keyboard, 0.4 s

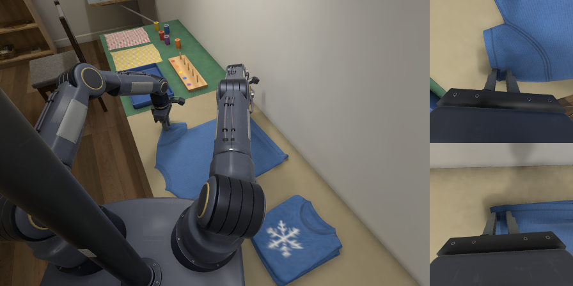R 110 764 865, 15 98 8, 49 0 -87, 22. L -230 765 772, 1 100 0, -13 1 -99, 20. Base. Camera 1559, -1 75 66, 100 2 0

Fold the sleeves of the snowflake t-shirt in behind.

R> d1 s2 x9 L> f1 s2 x7
